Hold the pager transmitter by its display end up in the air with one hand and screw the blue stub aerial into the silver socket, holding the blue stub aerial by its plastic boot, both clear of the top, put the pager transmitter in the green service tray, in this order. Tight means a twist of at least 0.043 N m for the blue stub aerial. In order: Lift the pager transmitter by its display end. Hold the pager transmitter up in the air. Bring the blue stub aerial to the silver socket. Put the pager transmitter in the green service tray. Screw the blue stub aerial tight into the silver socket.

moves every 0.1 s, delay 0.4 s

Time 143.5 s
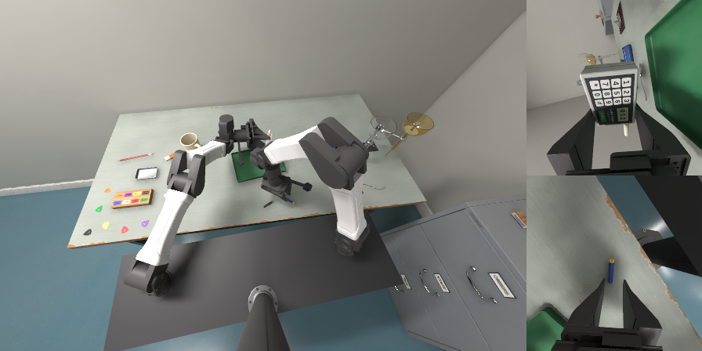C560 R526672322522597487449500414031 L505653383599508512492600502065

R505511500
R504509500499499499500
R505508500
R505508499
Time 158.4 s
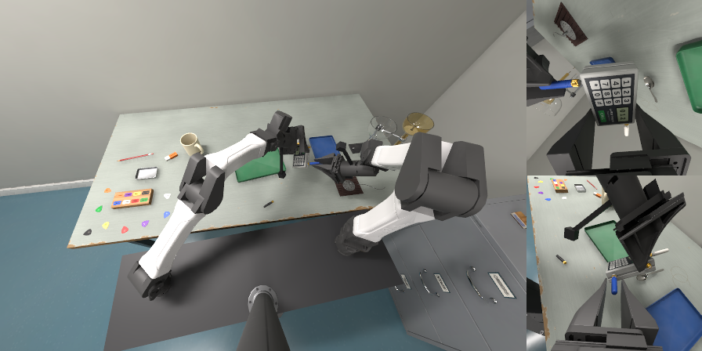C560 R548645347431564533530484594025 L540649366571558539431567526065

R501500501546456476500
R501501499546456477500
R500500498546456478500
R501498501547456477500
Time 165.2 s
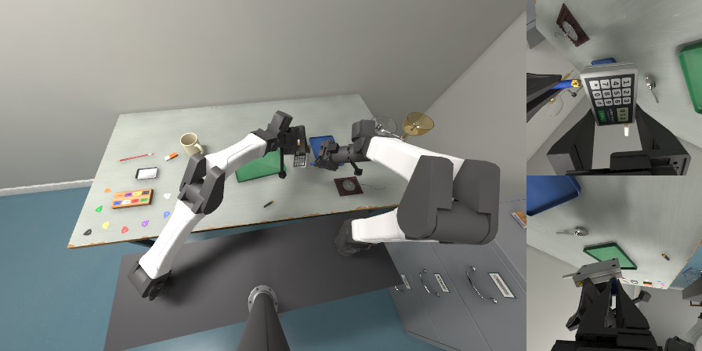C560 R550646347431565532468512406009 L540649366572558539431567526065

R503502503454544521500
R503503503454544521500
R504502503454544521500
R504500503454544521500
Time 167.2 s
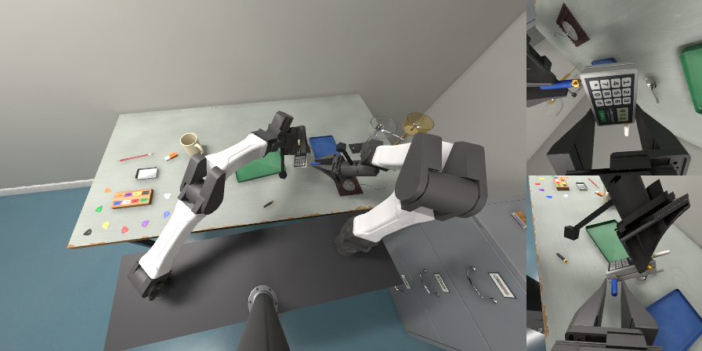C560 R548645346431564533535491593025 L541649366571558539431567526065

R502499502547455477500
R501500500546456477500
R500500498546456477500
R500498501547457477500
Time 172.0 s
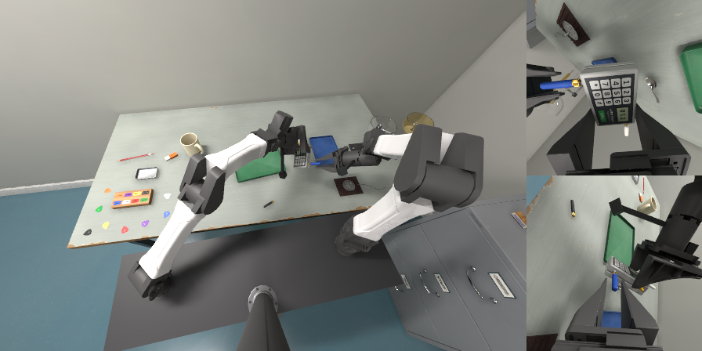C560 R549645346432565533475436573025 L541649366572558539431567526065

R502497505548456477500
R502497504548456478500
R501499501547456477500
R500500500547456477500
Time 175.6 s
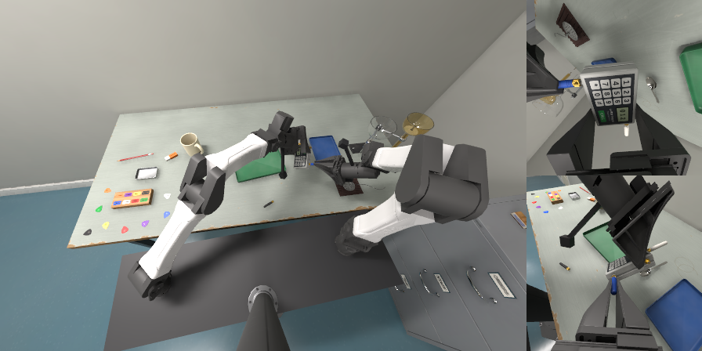C560 R548645346430563533546505589009 L541649366571558540431567526065

R504503502545457477500
R504500502547457477500
R502499502547456477500
R501499502546456477500
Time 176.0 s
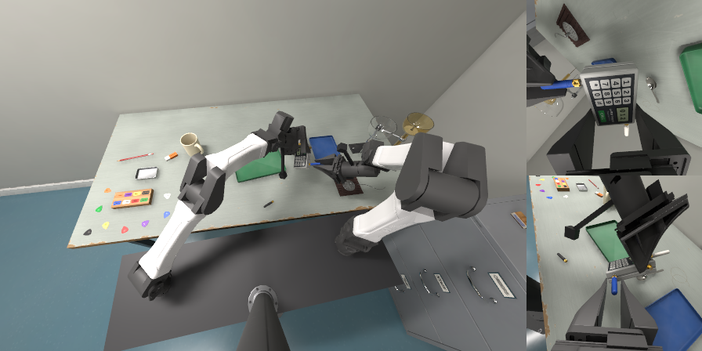C560 R548645346431564533528483594024 L541649366571558539431567526065

R501500502546456477500
R501501499546456477500
R501501498546456477500
R501499501547456477500
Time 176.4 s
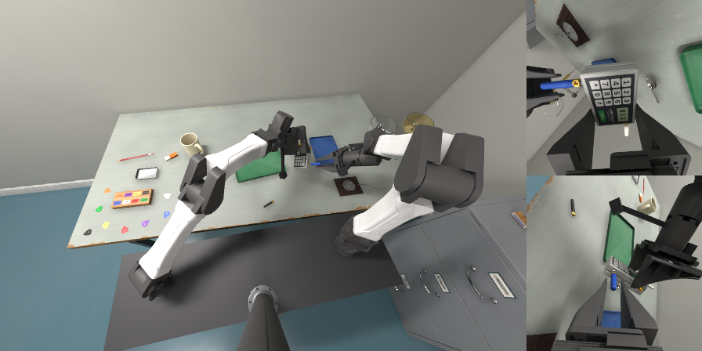C560 R550645346431565533467431564024 L541649366571558539431567526065

R501498504548457478500
R501498502547457478500
R501500500547456477500
R500500500547456476500
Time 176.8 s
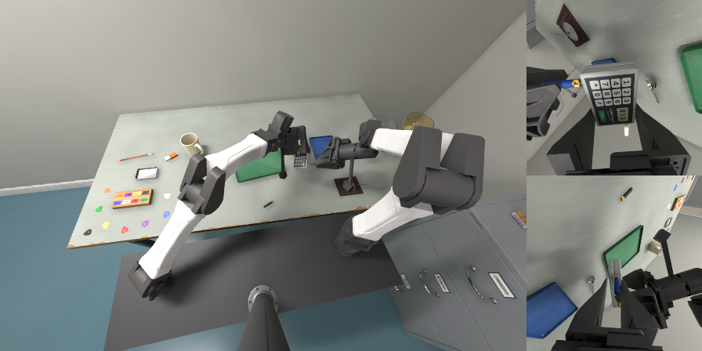C560 R550647345431565532431428499024 L541649366571558539431567526065

R500500501547456477500
R501498501547457477500
R503498501544460478500
R502499500530473485500
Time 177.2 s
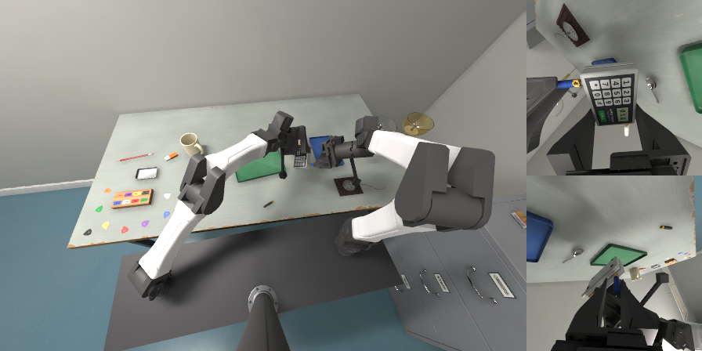C560 R550646346431565533443481420024 L541649366571558539431567526065

R501500500514487493500
R501500500
hold
R501500499498503501484
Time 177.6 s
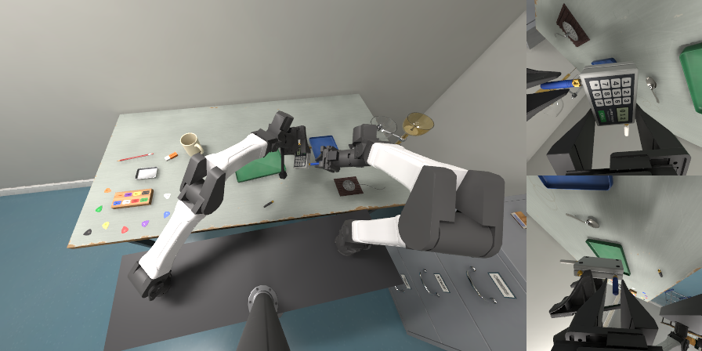C560 R550646347432565534498544410024 L541649366571558539431567526065

R501501499484516508500
R501500500467531516500
R501500501456541521500
R500500502454543523500
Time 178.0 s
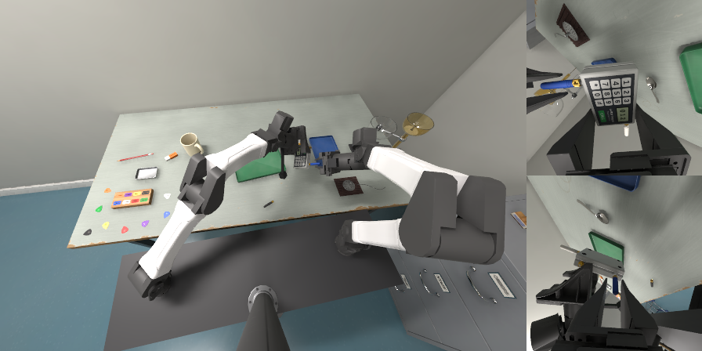C560 R550646347432565533511554417024 L541649366571558539431567526065

R501499502453544523497
R501499502453544523500
R502499502453544522500
R502499503454544522500
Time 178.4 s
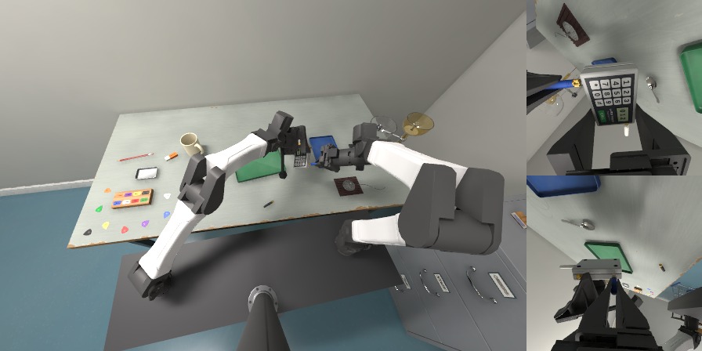C560 R550646346432565533475521406009 L541648366571558539431567526065

R503501502454545521500
R503503502454545521500
R503504502454544521500
R504504503454544521500
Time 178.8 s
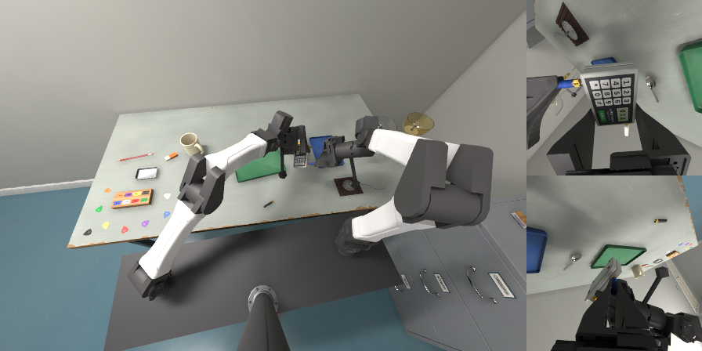C560 R550646346431564532434462435009 L540648366571558540431567526065

R504502503455544521500
R505501503456544520500
R506501503455545520500
R506501503454545520500
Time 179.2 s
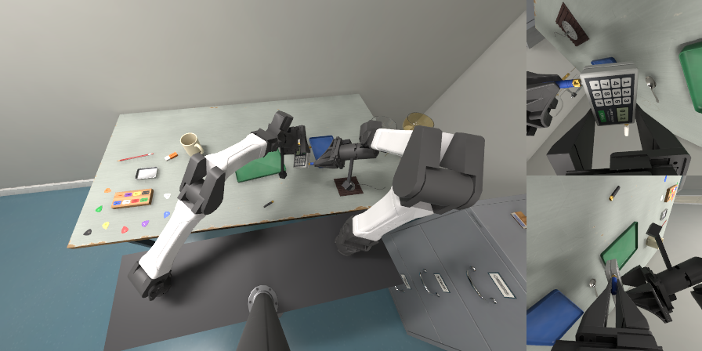C560 R549646345430564532440423522009 L540649366571558540431567526065

R504502502455544520500
R502502501458541518500
R502503500471528512500
R502503499486513505500
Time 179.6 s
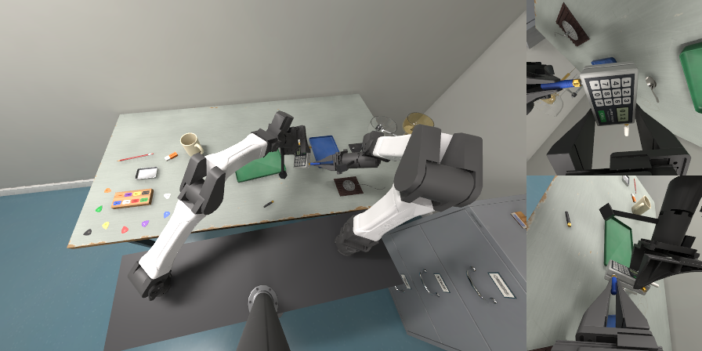C560 R549645345430563533485442580009 L541648366571558540431567526065

hold
hold
R502504500515485490515
R503505500532469481500
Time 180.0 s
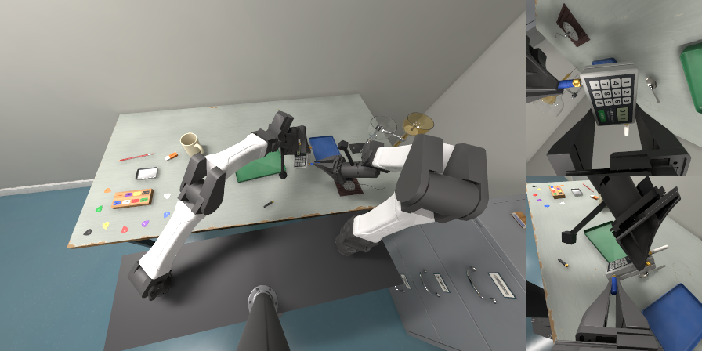C560 R548645346430563534544502590009 L541648366571558539431567527065

R504505501543458477500
R504503501545457477500
R504501502546457477500
R502499502547457477500
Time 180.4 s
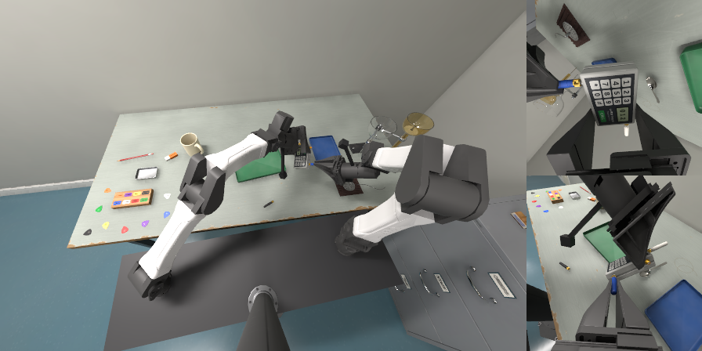C560 R548645346430563533542498591013 L541649366571558539431567527065

R501499503547456477500
R501500502546456477500
R500501499546456477500
R500501498547456477500
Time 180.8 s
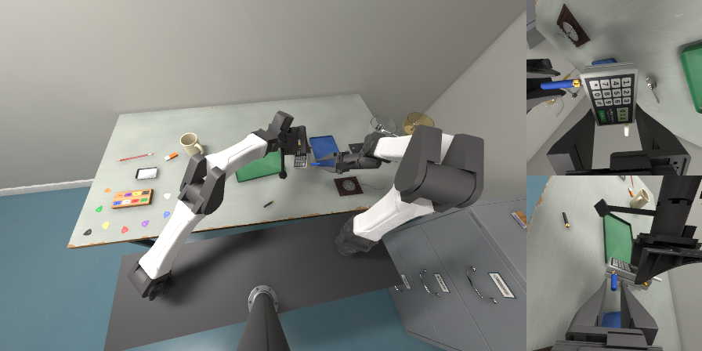C560 R549646346431565533490447584024 L541649366571558539431567527065

R500499501547456477500
R501499502547457477500
R501500501547456477500
R501500500547457477500
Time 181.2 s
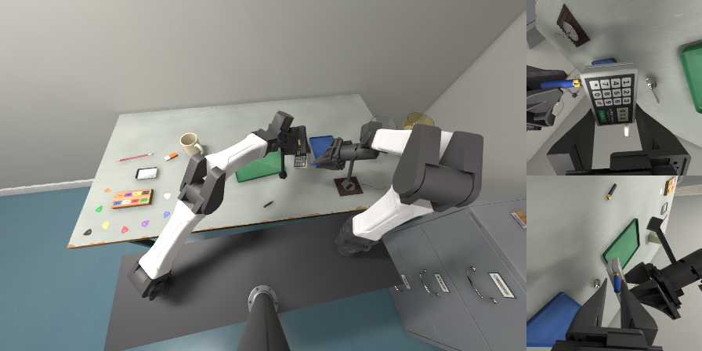C560 R549647345431565532434425510024 L541648366571558539431567527065

R501499500547456477500
R501498500547456477500
R501498501547457477500
R502499501544459478500
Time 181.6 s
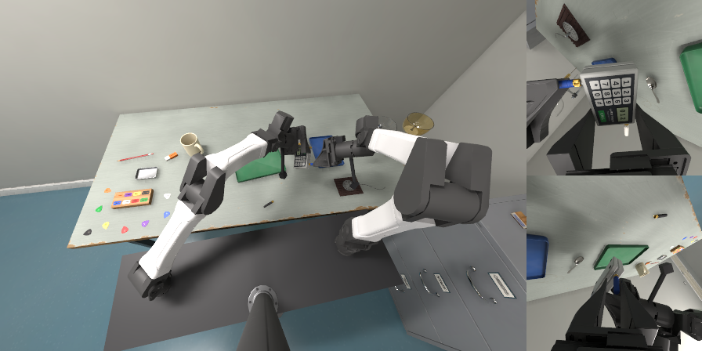C560 R550646346432565533434465433024 L541648366571558539431567527065

R501500500530473485500
R501500500514487493500
hold
R501500499
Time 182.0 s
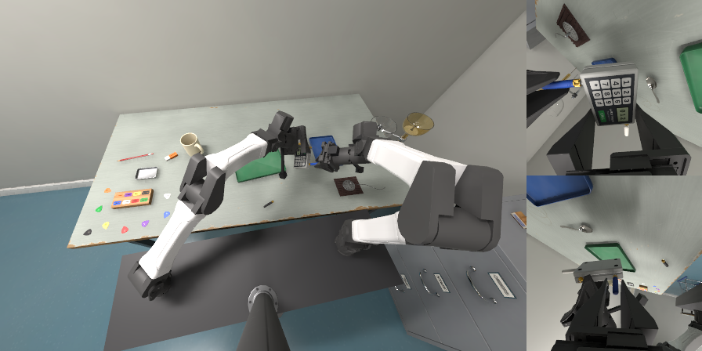C560 R550646347432565534483530406024 L541648366571558539431567527065

R501501498497503501484
R501501499483516508500
R501500499468529516500
R501500501468530516500
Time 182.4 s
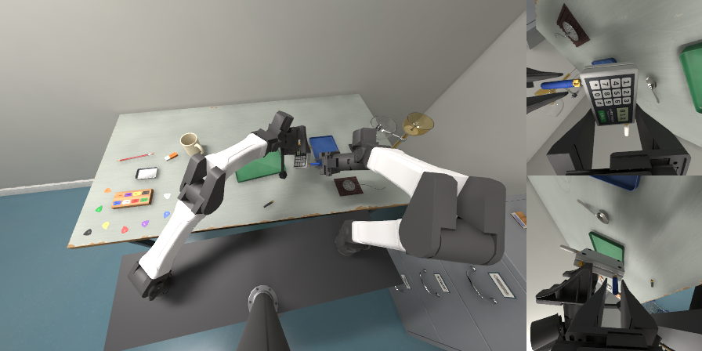C560 R550646347432565534511555417024 L541648366571558539431567527065

R500499502475523512500
R500499502482517509497
R501499502484515508500
R501499502484515508500
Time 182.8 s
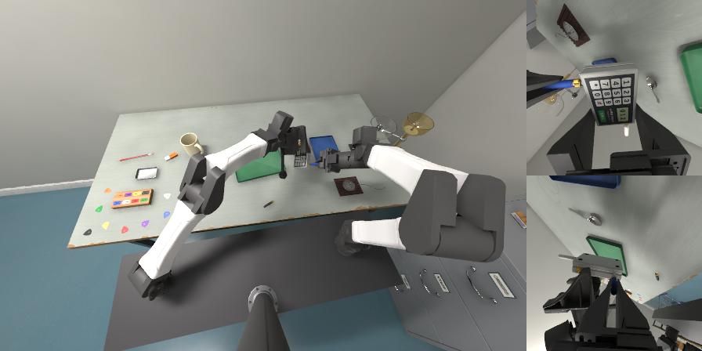C560 R550646346432565534497544410009 L541648366571558539431567527065

R501499502484515508500
R501499502484515508500
R502499502485515508500
R502499503485515507500
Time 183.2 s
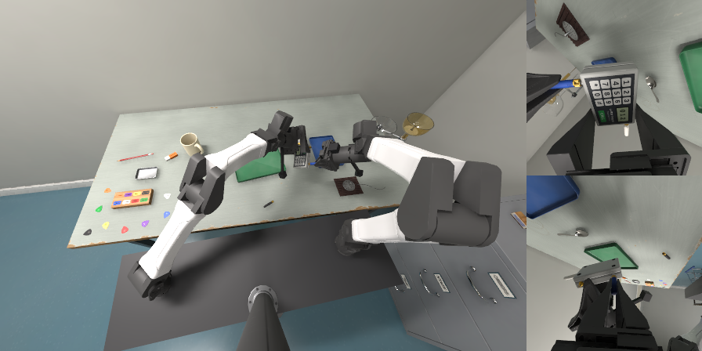C560 R550646346431565533463508407009 L541648366571558540431567527065

R502499503484515507500
R502499503484515507500
R502499503485516507500
R503499503485516507500
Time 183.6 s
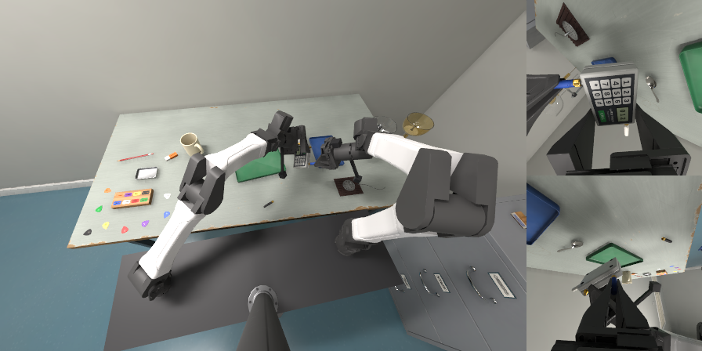C560 R550646346431565533447485417009 L541648366571558540431567526065

R503499503485516508500
R503499504485515507500
R503499504485515507500
R503499504485516507500
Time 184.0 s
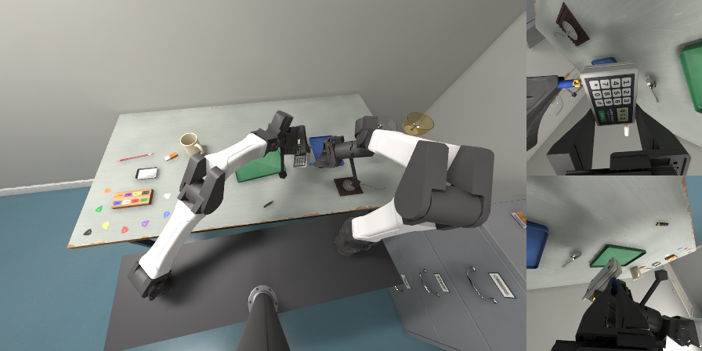C560 R550646346431565532435464433009 L540648366571558540431567526065

R504499504485516507500
R504500504484516507500
R504501504484516507500
R500500500502498499500 L500500500500500500500
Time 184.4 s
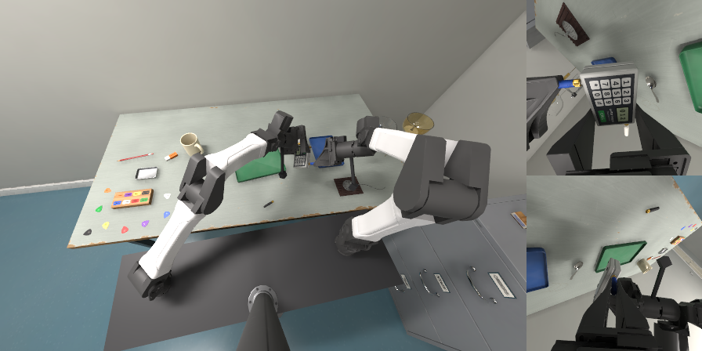C560 R550646345431564532429446455009 L541648366571558540431567526065

hold
hold
hold
hold
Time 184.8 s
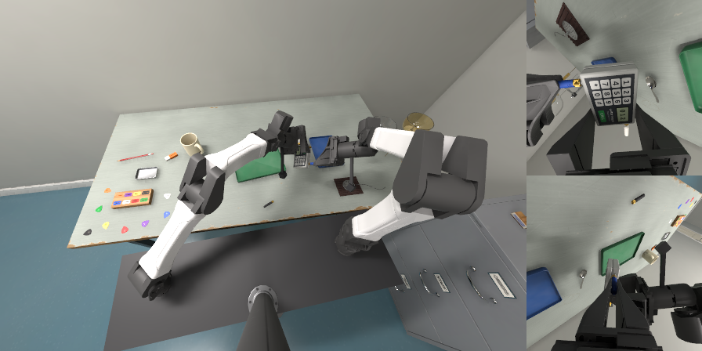C560 R549646345430564532429433480009 L540648366571558540431567526065

R501500499486514506500
R501501499469529513500
R501501499458539519500
R501501499457538519500
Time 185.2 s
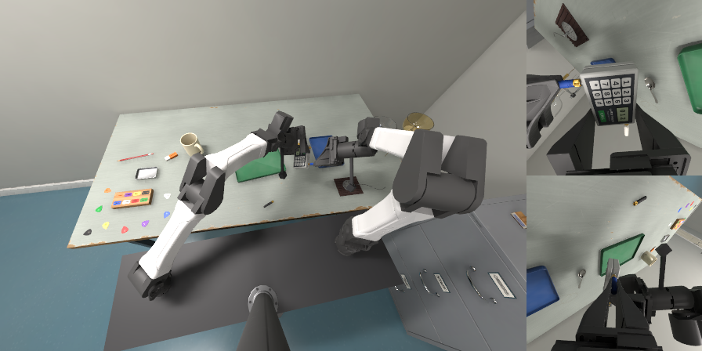C560 R549646345430564531429435472009 L540649366571559539430567525065

R502502498470526514504
R501502498484513507500
hold
R501502498496503502500
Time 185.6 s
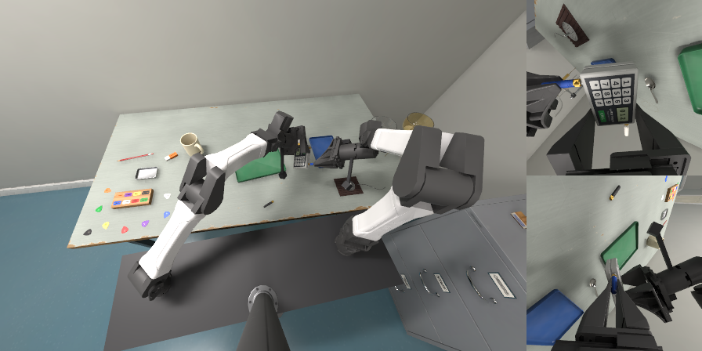C560 R549646345430564532436424513009 L540649366571559539430567526065

hold
hold
R501502498497502502532
hold
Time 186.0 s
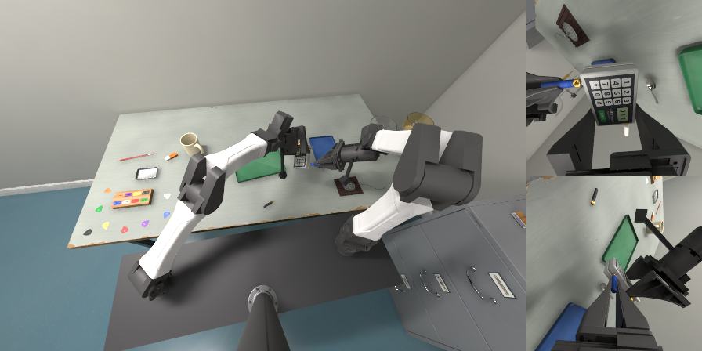C560 R549646346430564532450425543009 L540649365571559539430567526065

hold
hold
R500502497
hold
R501501497 L499498503
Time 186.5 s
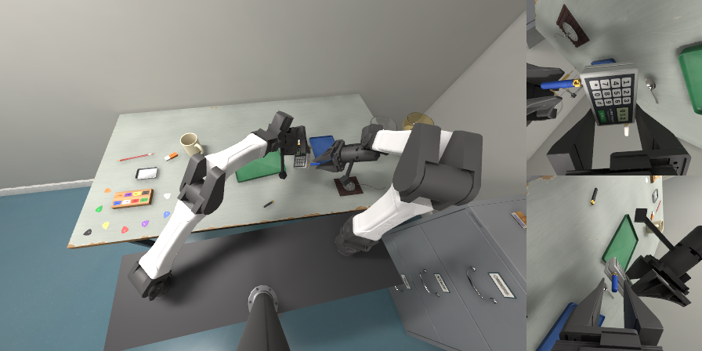C560 R549646346430564532450425543040 L540649365571559539430567526065

R504498495 L496501504
R508494494 L493504505
R511491494 L490505507
R511488497500501501500 L485500510503502500500
R509489499 L476494513506506502500
R507489499502501500500 L464492515510512507500
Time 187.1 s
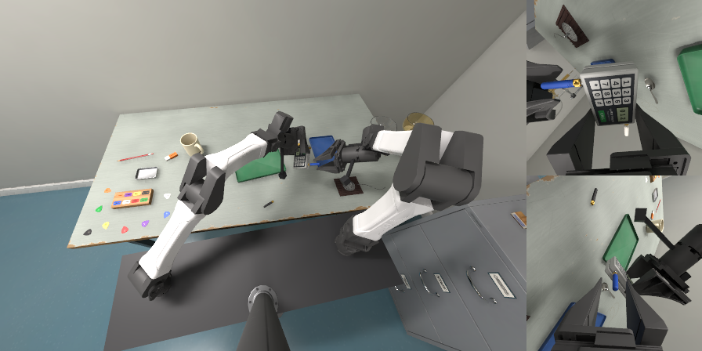C560 R550646345430564532451425545041 L540650366571559539430567526065

R508489499503501500500 L449493514512517512500
R509488499504502500500 L445490513514521516500
R510488499 L449482511516523516500
R507488500 L455473511518524515500
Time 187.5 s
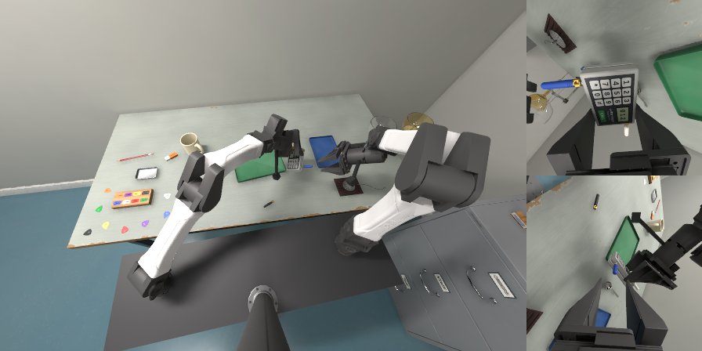C560 R553644343430565531452426548041 L535655367568562538428564526065

R504490501502499500500 L453469513518525515500
R503490501 L450471515517525516500
R505489501502500499500 L447477517517525516500
R505490501502500499500 L454486517515522514500
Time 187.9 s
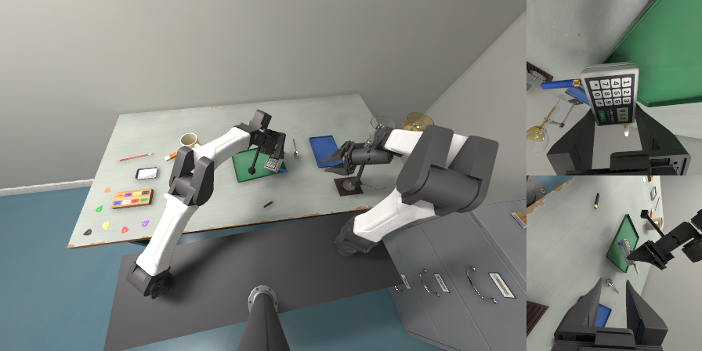C560 R556642341431565533453426548041 L512663370560575529425541551065

R503493502502499499500 L468496515511516510500
L483497512508509506500
R501496502 L493495509
R501497502501499499500
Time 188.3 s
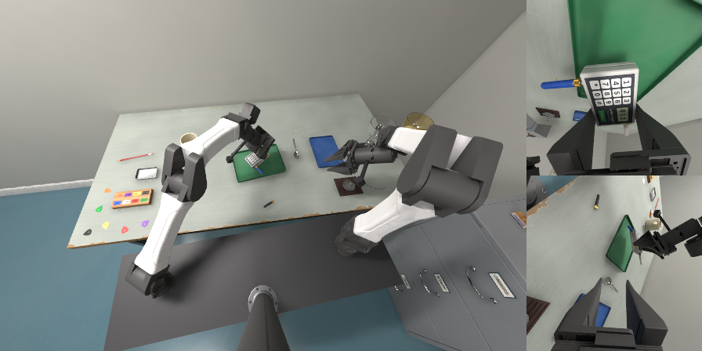C560 R558640340431565532453426548041 L493662372550584522440514579065

hold
L500495504
R502498501501500499500 L499498504502501499509
L498504503501501498500
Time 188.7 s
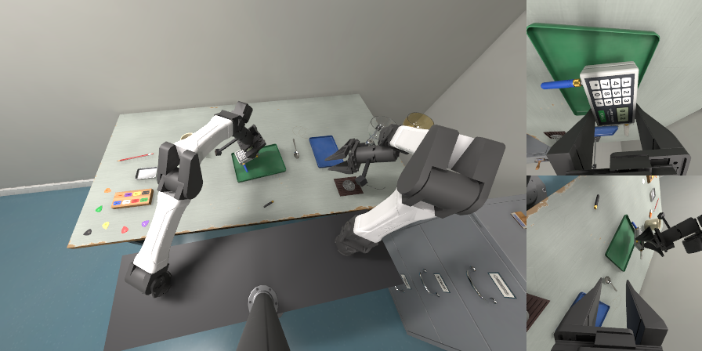C560 R558639341431565532452426547041 L484664375544587522452502588065

L497509503500501497500
L496511504
L499513504501500497500
L504518501501500499500
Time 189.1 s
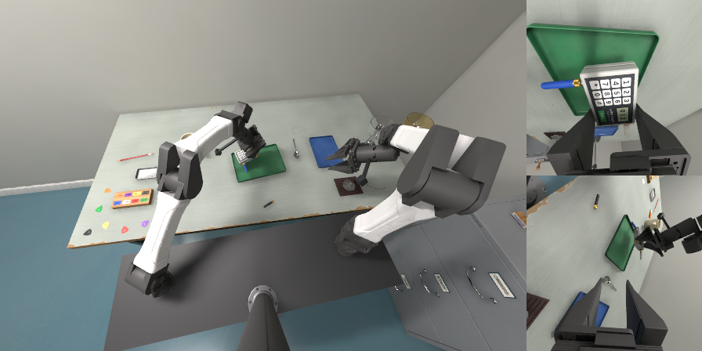C560 R558638341431565532452426547041 L484664375544587522452502588065

L507518501
L507517504
L508517504
R501499501 L509516503
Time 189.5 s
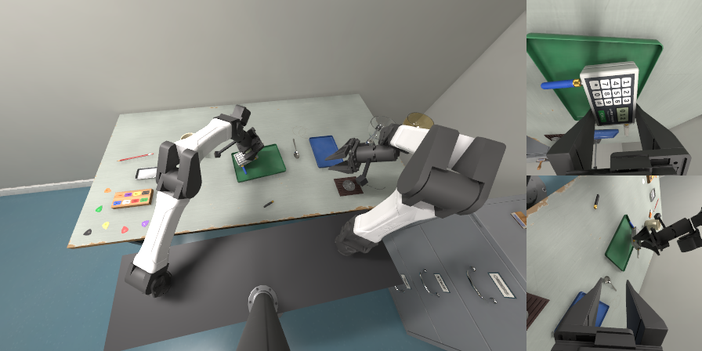C560 R558638341431565532452426547041 L483668375545587521452504588065

L508513503
L506509503500500500500
hold
hold
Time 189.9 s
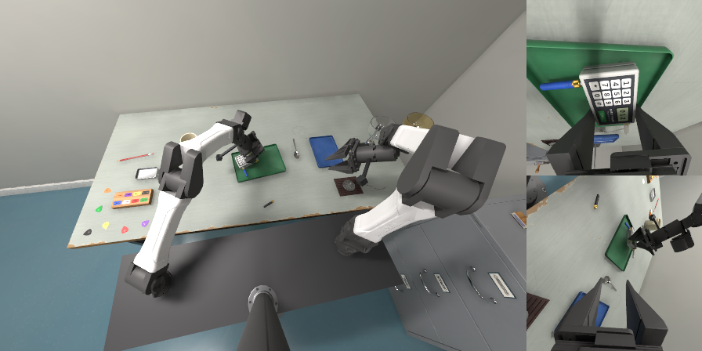C560 R558638341431565532452426547041 L484674375545587520452504588065

hold
L504505501
L504506500
L504507500
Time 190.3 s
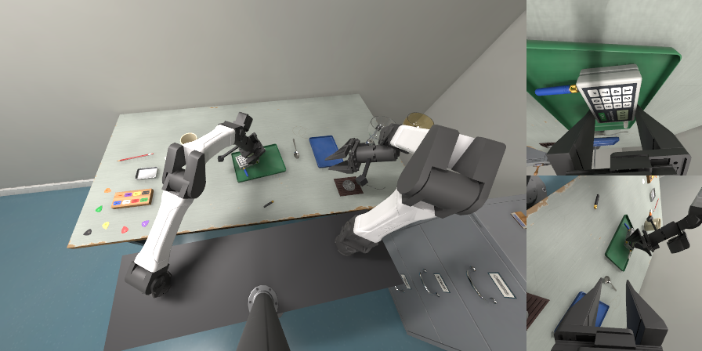C560 R558638341431565532452426547041 L485677375545587520452504588065

L504508500500500500500
hold
L504508500
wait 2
L502499502500500499510
L499489505501501498500
L498479503
L495470499
L489457493500500499500
L486445489500500499500
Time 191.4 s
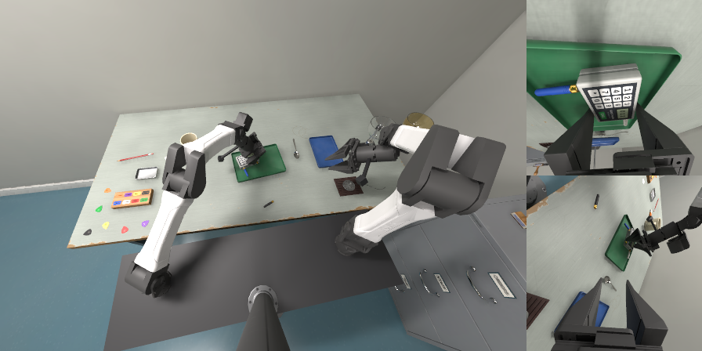C560 R558638341431565532452426547041 L484676376545587520452504588075

L483445480502500498500
L483454471
L484472466501501499500
L488485473
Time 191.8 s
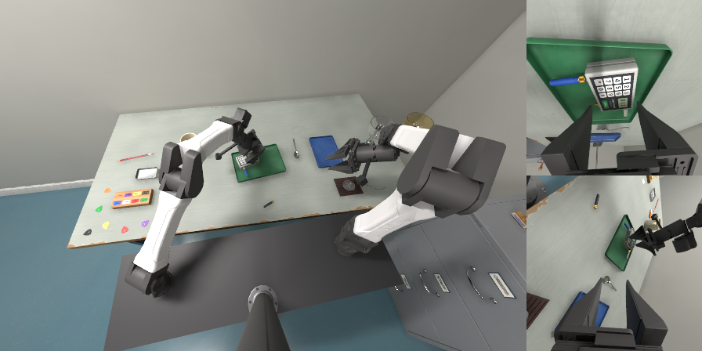C560 R558638341431565532452426547041 L483671374546587518453506588075

L492492483
hold
hold
hold
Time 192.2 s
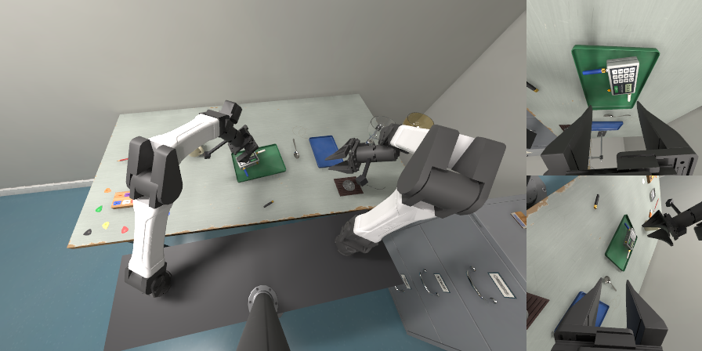C560 R558638341431565532452426547041 L476655364546586520453504588075

hold
hold
hold
hold
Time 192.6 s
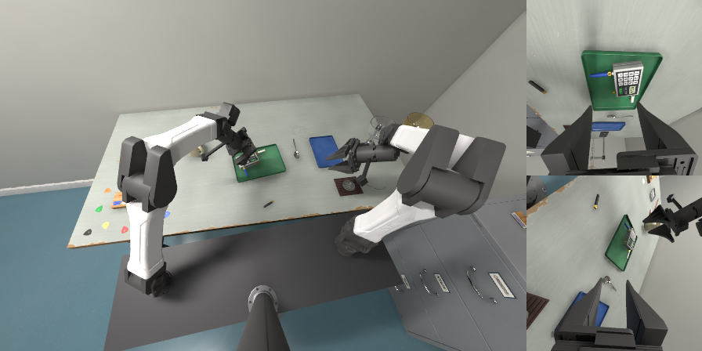C560 R558638341431565532452426547041 L475655361546587519453506588075

hold
hold
hold
hold
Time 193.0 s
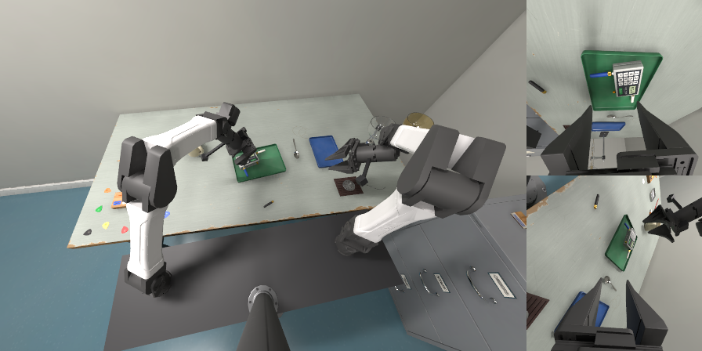C560 R558638341431565532452426547041 L475655361546587519453506588075

hold
hold
hold
hold
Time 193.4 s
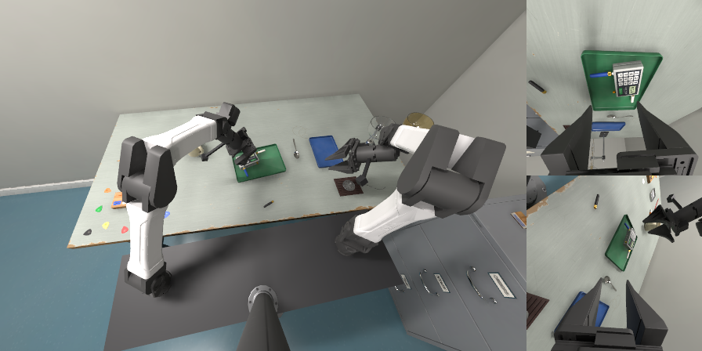C560 R558638341431565532452426547041 L475655361546587519453506588075

done
